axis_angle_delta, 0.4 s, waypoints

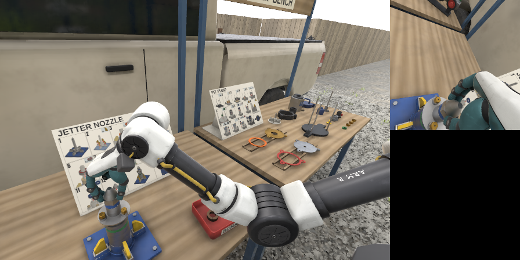R 644 -241 1011, 1 1 -100, 100 3 1, 26, tips 15 26 124, 24 67 126, 9 67 125, -10 43 56, -22 42 51. Base. Camera 437 83 1377, 3 -88 -47, -100 -5 5

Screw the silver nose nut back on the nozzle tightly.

position: -0.1 0.1 0.0; rotation: 0.00 0.01 -1.00 22.9; gripper: 1.1; thumb: 0.8 4.1 -1.9; index: -0.3 -2.5 -1.0; middle: -0.3 -2.4 -1.1; ring: 0.0 -0.1 0.0; little: 0.0 0.0 0.0
base: 0.0 0.0 0.0
